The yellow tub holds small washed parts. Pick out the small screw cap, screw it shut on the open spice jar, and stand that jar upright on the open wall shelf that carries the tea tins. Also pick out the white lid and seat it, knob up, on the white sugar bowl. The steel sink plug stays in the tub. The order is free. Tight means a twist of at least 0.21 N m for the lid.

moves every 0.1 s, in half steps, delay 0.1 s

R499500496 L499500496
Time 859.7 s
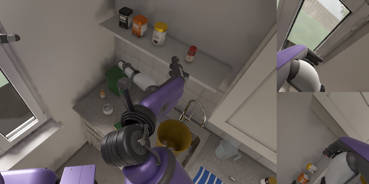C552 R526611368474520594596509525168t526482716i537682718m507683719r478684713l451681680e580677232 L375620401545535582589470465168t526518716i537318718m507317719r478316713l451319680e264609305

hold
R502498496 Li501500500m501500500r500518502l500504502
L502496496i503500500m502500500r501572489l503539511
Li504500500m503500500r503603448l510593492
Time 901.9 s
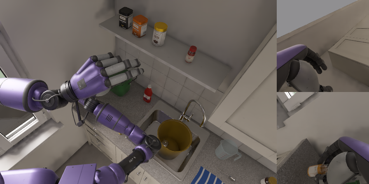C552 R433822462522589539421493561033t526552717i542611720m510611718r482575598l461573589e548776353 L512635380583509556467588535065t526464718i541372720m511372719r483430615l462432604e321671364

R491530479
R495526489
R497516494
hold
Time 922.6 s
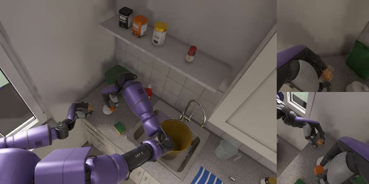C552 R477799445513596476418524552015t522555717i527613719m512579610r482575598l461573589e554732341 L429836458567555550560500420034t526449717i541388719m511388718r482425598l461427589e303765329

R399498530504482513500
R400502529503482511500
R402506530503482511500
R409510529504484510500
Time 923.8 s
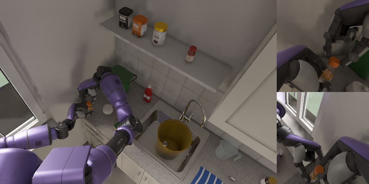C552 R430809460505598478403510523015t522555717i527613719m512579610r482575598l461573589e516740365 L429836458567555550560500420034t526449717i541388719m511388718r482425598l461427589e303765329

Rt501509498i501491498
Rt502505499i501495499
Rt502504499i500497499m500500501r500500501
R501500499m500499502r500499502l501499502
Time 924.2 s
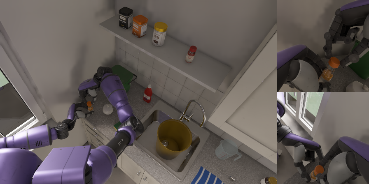C552 R431809460505598479403510524015t523555717i527614719m512579610r482575598l461573589e517740364 L429836458567555550560500420034t526449717i541388719m511388718r482425598l461427589e303765329

Rt501504499m500499503
Rr500499502l501499502
R500498497
hold
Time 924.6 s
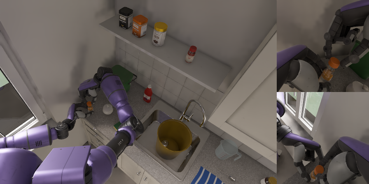C552 R431809460504598479403509524015t524555717i527615719m512578612r482574601l462572591e517740364 L429836458567555550560500420034t526449717i541388719m511388718r482425598l461427589e303765329

hold
R500508500496502498500
R500518503493502496500
R499520501494500497500i501495499m500500501
R500512500t501505499i501493499m499500500r500501499l501501499
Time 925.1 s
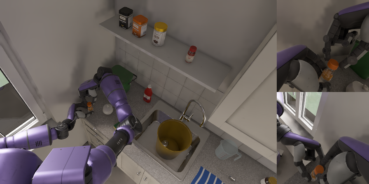C552 R431813461506597475404512524015t524555717i527615719m512578613r482574601l462572592e513739366 L429836458567555550560500420034t526449717i541388719m511388718r482425598l461427589e303765329

R500508497501500499500t501506499m500501499r500501498
R502506496t501508498i501491498m500501498r500501497l500501498
R499506496t500507498i501493498m500501498
R500506497t501504499i501496499
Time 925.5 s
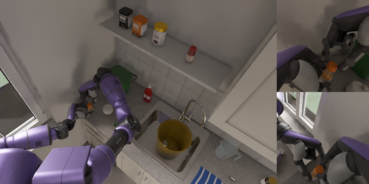C552 R431814461507597475404513524015t524555717i527614719m512578611r483575599l461573590e513740367 L429836458567555550560500420034t526449717i541388719m511388718r482425598l461427589e303765329

R500506497i500497499m500500501r499500501l501500501
R500506497m500499502l502499502
R500506497m500499503r500499502
R500506497
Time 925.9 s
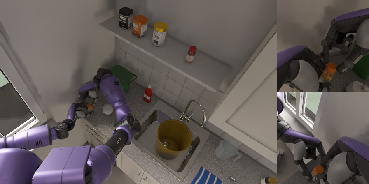C552 R431816461507597475404513524015t524555717i527614719m511578612r482575600l462572591e513740366 L429836458567555550560500420034t526449717i541388719m511388718r482425598l461427589e303765329

hold
hold
hold
hold
hold
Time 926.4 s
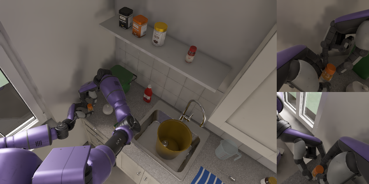C552 R431817461507597476404513524015t524555717i527614719m511577613r483574601l462572591e512741366 L429836458567555550560500420034t526449717i541388719m511388718r482425598l461427589e303765329

hold
R499494499
hold
Ri501495499
hold
Ri500496499 Lt505467490i497521493m500513496
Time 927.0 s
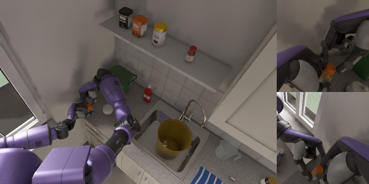C552 R431817461507597476404513524015t524555717i527614719m511578613r483574601l462572591e512741366 L429836458567555550560500420034t526449717i541388719m511388718r482425598l461427589e303765329

Rt500502500i500498500
Rt500501500i500501500l500500501
Rt500498500i500502500l500500501
Rt500497500i500503500l501500500
Rt500496500i500504500l501500500
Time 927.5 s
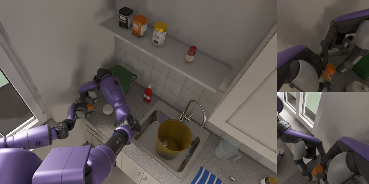C552 R431817461507597476404513524016t524554717i527615719m511578613r483574601l462572592e512741366 L429836458567555550560500420034t527449717i541388719m511388719r482425598l461427589e303765329

Rt500496500i500502500r500500501
Rt501494500i499500500m500500504r500500505l500499503
Rt502495500r500500507
R502500496504496502500t502494500i499503500m500495508r500499507l501497509
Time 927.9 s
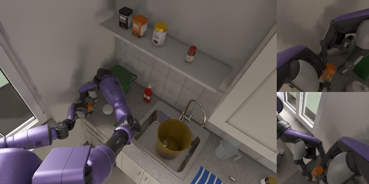C552 R431817461507597476404513524023t524549717i527618719m511578614r483574602l462571593e512741366 L429836458567555550560500420034t527449717i541388719m511388719r482425598l461427589e303765329

R500502492513486505500i500503500m500496508r499500505
R500504489520480506500t501497500m500498507r499500503l501499507
R500504486521478508500m500500504r500500504l501500503
R502506487521478510500m500501504l501500503
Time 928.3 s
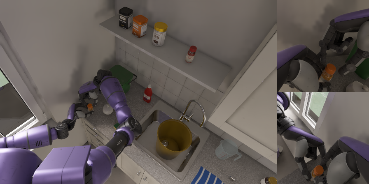C552 R431818460506599485402508516028t526543717i526622719m511573624r482573610l462568601e515742363 L429836458567555550560500420034t527449717i541388719m511388719r482425598l461427589e303765329

R503506489518478510500r500499502
R503506492514484509500m499501503r500498502
R502502496m499502502
Rm499502502
